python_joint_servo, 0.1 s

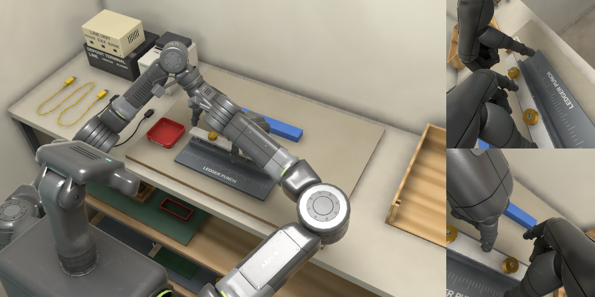R joints 116 23 -89 96 70 -87 77, 563 -43 985, 0 0 -100, 100 -7 0, 70, tips 15 -12 123, 15 103 124, 6 44 74, -10 40 66, -21 39 60. L joints 87 17 -39 71 86 -101 -39, 562 65 985, 0 0 -100, -1 100 0, 69, tips 15 11 123, 15 -102 125, 6 -43 74, -10 -40 66, -21 -39 60. Torso joints 185. Base. Camera -140 -474 1876, 55 40 -74, 53 -84 -6
right.servo_j([2.020, 0.405, -1.559, 1.670, 1.220, -1.517, 1.339])
right.gripper.move(0.070)
right.move_thumb(0.015, -0.012, 0.123)
right.move_index(0.015, 0.103, 0.124)
right.move_middle(0.006, 0.044, 0.074)
right.move_ring(-0.010, 0.040, 0.066)
right.move_little(-0.021, 0.039, 0.060)
left.servo_j([1.511, 0.292, -0.681, 1.242, 1.501, -1.769, -0.689])
left.gripper.move(0.069)
left.move_thumb(0.015, 0.011, 0.123)
left.move_index(0.015, -0.102, 0.125)
left.move_middle(0.006, -0.043, 0.074)
left.move_ring(-0.010, -0.040, 0.066)
left.move_little(-0.021, -0.039, 0.060)
torso.move(0.185)
base.move(0.000, 0.000, 0.000)

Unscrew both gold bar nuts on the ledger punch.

right.servo_j([2.017, 0.405, -1.561, 1.673, 1.217, -1.515, 1.341])
right.gripper.move(0.054)
right.move_thumb(0.015, 0.002, 0.124)
right.move_index(0.015, 0.091, 0.125)
right.move_little(-0.021, 0.039, 0.059)
left.servo_j([1.508, 0.291, -0.682, 1.242, 1.499, -1.766, -0.690])
left.gripper.move(0.052)
left.move_thumb(0.015, -0.001, 0.124)
left.move_index(0.015, -0.088, 0.122)
left.move_middle(0.006, -0.044, 0.073)
left.move_ring(-0.010, -0.040, 0.065)
left.move_little(-0.021, -0.039, 0.059)
